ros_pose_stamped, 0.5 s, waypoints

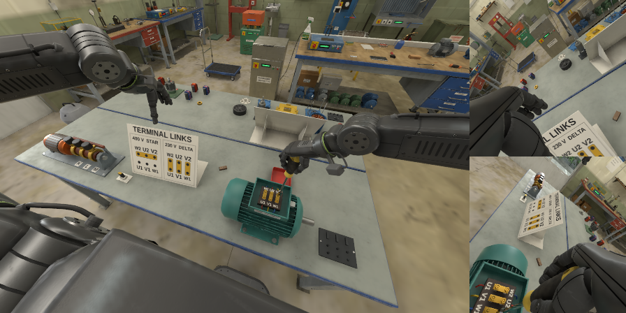R 448 -41 412, -3 -2 -100, 32 95 -3, 21, tips 13 21 104, 18 53 104, 4 56 105, -11 49 102, -23 52 92. L 443 371 528, 0 0 -100, -98 -21 0, 81, tips 13 10 103, 18 -89 104, 3 -90 105, -11 -90 102, -24 -88 86. Base. Camera 125 28 802, 61 21 -77, 33 -94 0
right_pose: {position: {x: 0.4479, y: -0.0412, z: 0.4119}, orientation: {x: -0.163, y: -0.986, z: 0.015, w: 0.012}}
right_gripper: {position: 0.0210}
right_thumb: {thumb_x: 0.0130, thumb_y: 0.0208, thumb_z: 0.1041}
right_index: {index_x: 0.0177, index_y: 0.0525, index_z: 0.1045}
right_middle: {middle_x: 0.0044, middle_y: 0.0564, middle_z: 0.1045}
right_ring: {ring_x: -0.0111, ring_y: 0.0494, ring_z: 0.1015}
right_little: {little_x: -0.0228, little_y: 0.0519, little_z: 0.0918}
left_pose: {position: {x: 0.4427, y: 0.3709, z: 0.5276}, orientation: {x: 0.777, y: -0.629, z: 0.000, w: 0.001}}
left_gripper: {position: 0.0806}
left_thumb: {thumb_x: 0.0126, thumb_y: 0.0104, thumb_z: 0.1033}
left_index: {index_x: 0.0177, index_y: -0.0890, index_z: 0.1043}
left_middle: {middle_x: 0.0034, middle_y: -0.0895, middle_z: 0.1052}
left_ring: {ring_x: -0.0105, ring_y: -0.0901, ring_z: 0.1021}
left_little: {little_x: -0.0237, little_y: -0.0879, little_z: 0.0857}
base: {forward: 0.0000, left: 0.0000, turn_left: 0.000}

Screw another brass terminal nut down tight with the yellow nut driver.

right_pose: {position: {x: 0.4479, y: -0.0447, z: 0.4137}, orientation: {x: 0.332, y: -0.943, z: 0.010, w: 0.014}}
right_gripper: {position: 0.0062}
right_thumb: {thumb_x: 0.0146, thumb_y: 0.0478, thumb_z: 0.0940}
right_index: {index_x: 0.0170, index_y: 0.0415, index_z: 0.1001}
right_middle: {middle_x: 0.0048, middle_y: 0.0434, middle_z: 0.0994}
right_ring: {ring_x: -0.0106, ring_y: 0.0483, ring_z: 0.1013}
right_little: {little_x: -0.0228, little_y: 0.0528, little_z: 0.0918}
left_pose: {position: {x: 0.4435, y: 0.3697, z: 0.5275}, orientation: {x: 0.777, y: -0.629, z: 0.000, w: 0.001}}
base: {forward: -0.0001, left: -0.0001, turn_left: 0.000}
